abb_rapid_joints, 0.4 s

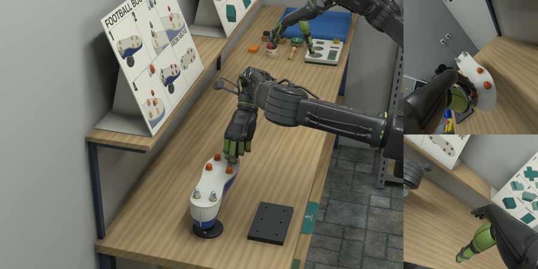R joints 102 52 -66 112 -103 99 -124, 469 -215 361, 0 0 -100, 100 0 0, 96, tips 15 -12 123, 21 106 124, 4 106 125, -13 107 122, -28 104 102. L joints 98 8 -108 72 85 -109 149, 531 109 142, 0 1 -100, -1 -100 -1, 12, tips 15 -33 125, 24 -59 126, 6 -60 126, -10 -40 66, -21 -40 59. Torso joints 405. Base. Camera 21 1531 1074, 34 -80 -49, -92 -39 0
T_ROB_R: MoveAbsJ [102.3,51.8,-66.0,111.9,-102.6,99.2,-124.1], vmax, fine, tool0;
T_ROB_R: g_MoveTo 96.0;
T_ROB_R: Set_thumb [14.9,-12.0,123.1];
T_ROB_R: Set_index [21.1,105.6,124.2];
T_ROB_R: Set_middle [3.9,106.3,125.3];
T_ROB_R: Set_ring [-12.5,106.7,121.6];
T_ROB_R: Set_little [-28.1,104.4,102.2];
T_ROB_L: MoveAbsJ [98.3,8.0,-108.5,71.5,84.7,-108.8,149.2], vmax, fine, tool0;
T_ROB_L: g_MoveTo 12.0;
T_ROB_L: Set_thumb [14.9,-32.6,125.1];
T_ROB_L: Set_index [24.0,-59.2,126.0];
T_ROB_L: Set_middle [5.8,-60.1,125.9];
T_ROB_L: Set_ring [-10.0,-40.0,65.8];
T_ROB_L: Set_little [-21.1,-39.6,59.1];
Set_torso [404.7];
Set_base [0.0,0.0,0.0];

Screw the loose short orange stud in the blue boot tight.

T_ROB_R: MoveAbsJ [102.4,51.8,-66.0,111.9,-102.5,99.2,-124.0], vmax, fine, tool0;
T_ROB_L: MoveAbsJ [100.3,12.4,-109.3,82.6,77.8,-102.6,138.5], vmax, fine, tool0;
T_ROB_L: g_MoveTo 0.0;
T_ROB_L: Set_thumb [16.1,-43.2,121.3];
T_ROB_L: Set_index [22.8,-53.7,123.9];
T_ROB_L: Set_middle [5.8,-55.7,123.7];
T_ROB_L: Set_ring [-10.0,-40.0,62.8];
T_ROB_L: Set_little [-21.1,-39.6,56.1];
